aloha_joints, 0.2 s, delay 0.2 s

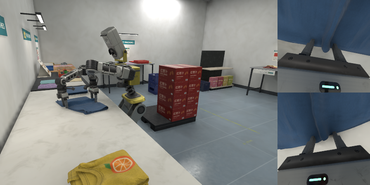R joints 90 -8 -109 39 -75 84 -149, 537 14 816, -7 -7 -99, -27 96 -5, 58. L joints 106 4 -114 114 -84 63 120, 293 -27 817, 0 0 -100, 27 -96 0, 59. Torso joints 329. Base. Camera 557 1418 1295, -43 -86 -27, -90 44 1
[1.843, 0.073, -1.996, 1.986, -1.469, 1.100, 2.101, 0.54, 1.572, -0.141, -1.897, 0.689, -1.312, 1.472, -2.605, 0.53, 0.329, 0.000, 0.000, 0.000]

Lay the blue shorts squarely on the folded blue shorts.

[1.839, 0.058, -1.994, 1.967, -1.463, 1.106, 2.098, 0.49, 1.575, -0.130, -1.901, 0.706, -1.319, 1.466, -2.598, 0.48, 0.329, 0.000, 0.000, 0.000]
